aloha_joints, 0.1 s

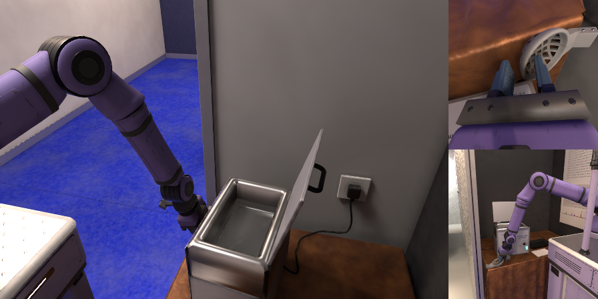R joints -68 66 -7 95 -17 2 82, 560 520 46, 23 22 -95, -4 98 21, 35. Camera 844 -170 775, -24 82 -52, 96 27 -2
[-1.179, 1.154, -0.120, 1.657, -0.304, 0.034, 1.437, 0.37]

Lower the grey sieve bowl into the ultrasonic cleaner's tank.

[-1.186, 1.154, -0.129, 1.660, -0.302, 0.026, 1.440, 0.37]
